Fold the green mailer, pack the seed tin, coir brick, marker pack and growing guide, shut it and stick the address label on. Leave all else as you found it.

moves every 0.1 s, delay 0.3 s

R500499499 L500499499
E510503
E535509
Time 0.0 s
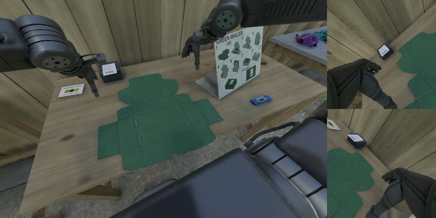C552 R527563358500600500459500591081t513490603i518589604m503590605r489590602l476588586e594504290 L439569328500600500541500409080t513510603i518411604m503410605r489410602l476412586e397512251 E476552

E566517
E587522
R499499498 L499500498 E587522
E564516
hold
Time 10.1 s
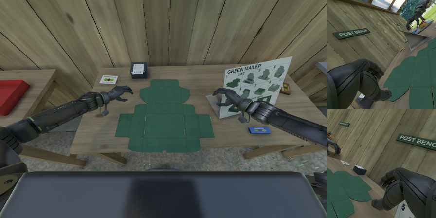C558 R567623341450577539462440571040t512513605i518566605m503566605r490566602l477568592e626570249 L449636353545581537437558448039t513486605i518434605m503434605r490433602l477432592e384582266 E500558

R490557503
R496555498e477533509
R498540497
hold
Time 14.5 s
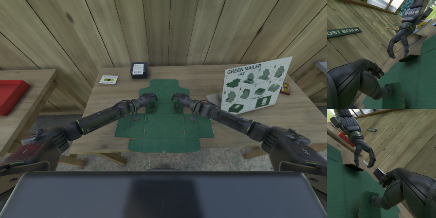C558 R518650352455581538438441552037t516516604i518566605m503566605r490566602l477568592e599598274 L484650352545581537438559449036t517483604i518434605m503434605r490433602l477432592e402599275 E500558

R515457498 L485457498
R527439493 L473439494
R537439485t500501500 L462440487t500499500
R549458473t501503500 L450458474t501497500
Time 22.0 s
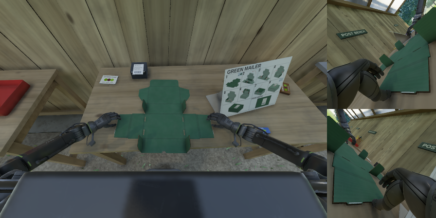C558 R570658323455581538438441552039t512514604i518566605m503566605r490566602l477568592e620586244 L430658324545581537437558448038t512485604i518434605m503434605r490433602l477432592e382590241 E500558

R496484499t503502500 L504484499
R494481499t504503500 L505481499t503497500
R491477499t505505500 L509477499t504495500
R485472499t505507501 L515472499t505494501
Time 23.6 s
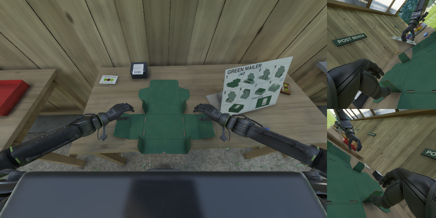C558 R546633323455581538438442552036t516517604i518566605m503566605r490566602l477568592e623580244 L454632323545581537437558448035t517482604i518434605m503434605r490433602l477432592e377582243 E500558

R497493521493488493500e496472541 L504494482517506507500
R492503524491485491500e488481550 L507502479520507509500
R487511528489482488500 L509508475523508510500
R483516534487479485500 L511513471527508512500
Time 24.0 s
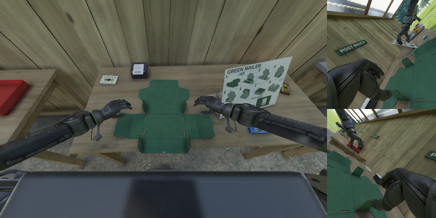C558 R545623326455584532433445550040t513513604i518566605m503566605r490566602l477568592e625568252 L454623321543579543434560455039t513486604i518434605m503434605r490433602l477432592e374575241 E500558

R480519540485476483500 L512516467531510514500
R478521544484473481500 L514518464534511515500
R476521546484472481500 L514518463535511516500
R475521546484472481500 L514518462535511516500
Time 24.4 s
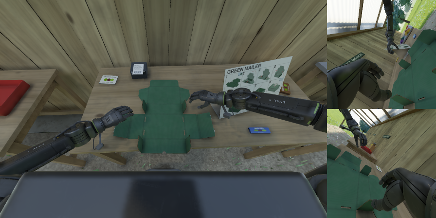C558 R540627335462592511417461539040t513513604i518566605m503566605r490566602l477568592e620562270 L457625313538569561423560480039t513486604i518434605m503434605r490433602l477432592e376581231 E500558

R476519542485475483500 L514518463535511516500
R481512529490482488500 L514518463534512516500
L515519464535512516500
L515518463535512516500
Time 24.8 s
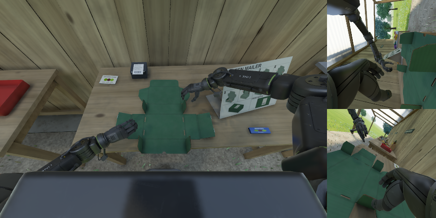C558 R535634348479597487403482519040t513513604i518566605m503566605r490566602l477568592e600561295 L461629303536551578414550507039t513486604i518434605m503434605r490433602l477432592e385591215 E500558

L515517466532511515500
L511512476523508510500
hold
hold
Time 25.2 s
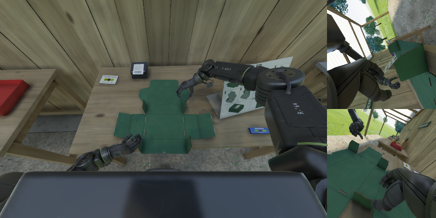C558 R531637355492597476400493504040t513513604i518566605m503566605r490566602l477568592e582564305 L467635291541522589409522537039t513486604i518434605m503434605r490433602l477432592e395597203 E500558

L500500499
hold
hold
hold
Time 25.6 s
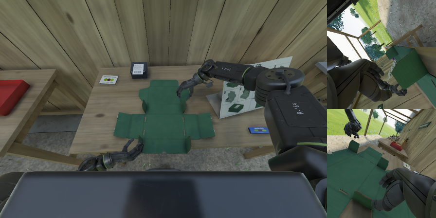C558 R530637355492597477400493504040t513513604i518566605m503566605r490566602l477568592e581564306 L468637287545511589411510544039t513486604i518434605m503434605r490433602l477432592e400599199 E500558

hold
R501500498
hold
hold
hold
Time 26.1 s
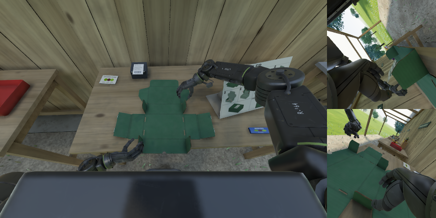C558 R530637355492597477400493504040t513513604i518566605m503566605r490566602l477568592e582564305 L468637286545511589411510544039t513486604i518434605m503434605r490433602l477432592e400599199 E500558

R501500499t500501500i500499500r500499500l500501500 L500501499t500499500i500501500m500501500l500499500
R503508499t500505500i500495500m500495500r500495500l500497500 L500507499t500495500i500505500m500505500r500505500l500503500
R505517498 L500514498
R504526498i500495500m500495500r500495500 L501522498t500495500i500505500m500505500r500505500
R503531498t500504500i500495500m500495500r500495500l500497500 L501526498t500496500i500505500m500505500r500505500l500503500
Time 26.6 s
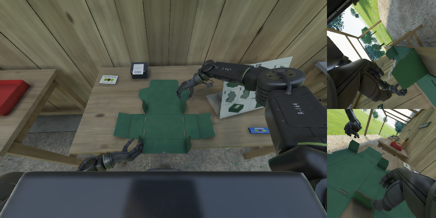C558 R531637355492597477400493504040t513513604i518566605m503566605r490566602l477568592e582564305 L468637286545511589411510544039t513486604i518434605m503434605r490433602l477432592e400599199 E500558

R501535498i500495500m500495500r500495500l500497500 L501529499t500496500i500505500m500505500r500505500l500503500
R501534498t500503500i500495500m500495500r500495500l500497500 L500528499t499496500i500505500m500505500r500505500l500503500
R499525498t500504500i500495500m500495500r500494500l500497500 L500521499t499496500i500505500m500505500r500505500l500503500
R500513499i500495500m500495500r500495500l500497500 Lt500496500i500505500m500505500r500505500l500503500
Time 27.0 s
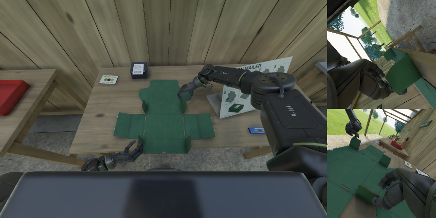C558 R532644354492597476400493504030t513518604i518560605m503560605r490560602l477565592e580569305 L468643286545511589411510544028t513481605i518441605m503440605r490439602l477435592e402601199 E500558

Rt500504500i500495500m500495500r500494500l500496500 Lt500496500i500505500m500505500r500505500l500504500
Rt500504500i500495500m500495500r500494500l500496500 Lt500496500i500505500m500505500r500505500l500504500
Rt500504500i500495500m500495500r500494500l500495500 Lt500495500i500505500m500505500r500505500l500504500
Rt500504500i500494500m500495500r500494500l500495500 Lt500495500i500506500m500505500r500505500l500505500
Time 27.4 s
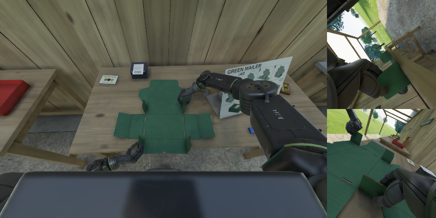C558 R532653354492597476400493504019t513522604i518553605m503554605r490553602l477561592e575576305 L468650286545511589411510544017t512476605i518447605m503447605r490446602l477439592e406605200 E500558

Rt500504500i500494500m500495500r500494500l500494500 Lt500495500i500506500m500505500r500505500l500506500
Rt500504500i500494500m500495500l500494500 Lt500495500i500506500m500505500r500506500l500506500
Rt500504500m500496500l500494500 Lt501492497i500505498m500502499r500507500l500508500
Rt500504500l500494500 Lt503474487i499515492m500505496l500510500
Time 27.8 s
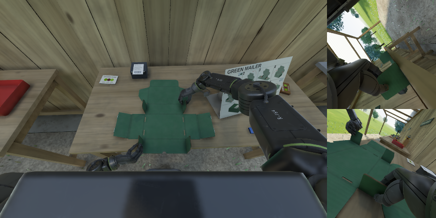C558 R532653354492597477400493504009t513526604i518547606m503548605r490546603l477555592e574576305 L468651286545511589411510544006t513471605i518453606m503453605r490452602l477444592e406605200 E500558

Rt500508498i499494498m500497499r500497500l500492499 Lt506459474i498523487m501509494
R500499499501500500500t503525488i499486494m501493496r500496500l500492499 L501499499498500501500t508456469i496523485m501509494r501507496
R499498497506500500500t506538475i498478488m501489493 L501495504490500501500t507458471i495520488m500510494r502510495l500503499e488495507
R498495494513500500500t507541471i498476485m501487492l501497500 L502489509480501500500t507460472i497522487m499511494e473489518
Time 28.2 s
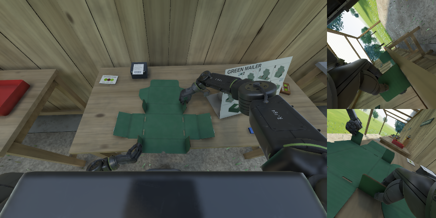C558 R532653354492597477400493504001t513529605i518542605m503543606r490542603l476548592e574576305 L468651286544511589410510543002t513471605i519456606m503457604r489459603l476453592e406605200 E500558

R498492491518500500500i499474484m501486492 L503485515472501500500t506461473r502508496
R498491489521500500500t506538473i497473483m501485491r500499499 L504484517468501500500
R498491488521500500500 L503486520467501500500
R498491488521500500500 L503488521466500499500
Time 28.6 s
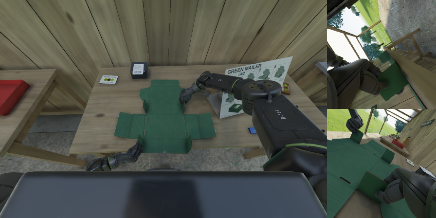C558 R532653354492598480400493504000t513533603i516542605m504543605r489539603l476541591e578574304 L468650287544516588410511542000t514467603i518457605m507458603r489460602l477459592e403604202 E500558

R498492487521499501500 L502491522466500499500
R499493486521499501500 L502493523466500499500
R499494485522499501500 L501496524466500500500
R499494485522500501500 L501498525466500500500
